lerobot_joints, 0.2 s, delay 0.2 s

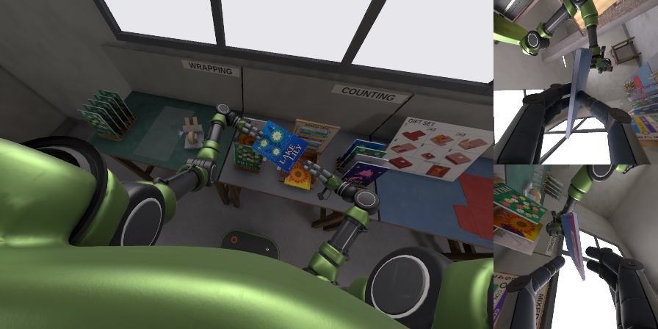R joints 26 -13 118 63 -84 -103, 454 -140 1105, 32 93 18, -52 2 85, 30, tips 0 -25 145, 12 23 146, -12 23 147. L joints 6 30 58 71 -107 -129, 549 69 1104, -52 -80 29, 31 -49 -82, 0, tips 0 8 144, 12 -9 147, -12 -10 147. Torso joints 706. Base. Camera 96 16 1693, 45 12 -88, 25 -97 0
{"right_j1.pos": 25.6, "right_j2.pos": -13.1, "right_j3.pos": 118.0, "right_j4.pos": 62.9, "right_j5.pos": -83.7, "right_j6.pos": -103.5, "right_grip.pos": 24, "right_thumb_x.pos": 0.0, "right_thumb_y.pos": -24.6, "right_thumb_z.pos": 145.3, "right_index_x.pos": 11.5, "right_index_y.pos": 22.9, "right_index_z.pos": 146.4, "right_middle_x.pos": -11.5, "right_middle_y.pos": 23.1, "right_middle_z.pos": 146.8, "left_j1.pos": 6.4, "left_j2.pos": 30.5, "left_j3.pos": 58.2, "left_j4.pos": 70.9, "left_j5.pos": -107.2, "left_j6.pos": -129.0, "left_grip.pos": 0, "left_thumb_x.pos": 0.0, "left_thumb_y.pos": 7.5, "left_thumb_z.pos": 144.1, "left_index_x.pos": 11.5, "left_index_y.pos": -9.0, "left_index_z.pos": 147.0, "left_middle_x.pos": -11.5, "left_middle_y.pos": -10.2, "left_middle_z.pos": 146.5, "t1.pos": 706.5, "forward.pos": 0.0, "left.pos": 0.0, "turn_left.pos": 0.0}

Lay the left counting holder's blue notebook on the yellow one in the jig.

{"right_j1.pos": 23.0, "right_j2.pos": -13.7, "right_j3.pos": 121.4, "right_j4.pos": 59.6, "right_j5.pos": -82.2, "right_j6.pos": -101.3, "right_grip.pos": 16, "right_thumb_x.pos": 0.0, "right_thumb_y.pos": -19.0, "right_thumb_z.pos": 145.3, "right_index_x.pos": 11.5, "right_index_y.pos": 17.5, "right_index_z.pos": 146.4, "right_middle_x.pos": -11.5, "right_middle_y.pos": 16.3, "right_middle_z.pos": 146.8, "left_j1.pos": 6.4, "left_j2.pos": 30.4, "left_j3.pos": 58.5, "left_j4.pos": 70.9, "left_j5.pos": -107.1, "left_j6.pos": -128.8, "left_grip.pos": 0, "left_thumb_x.pos": 0.0, "left_thumb_y.pos": -20.0, "left_thumb_z.pos": 127.5, "left_index_x.pos": 11.5, "left_index_y.pos": 18.0, "left_index_z.pos": 132.0, "left_middle_x.pos": -11.5, "left_middle_y.pos": 14.5, "left_middle_z.pos": 132.9, "t1.pos": 706.5, "forward.pos": 0.0, "left.pos": -0.2, "turn_left.pos": 0.0}
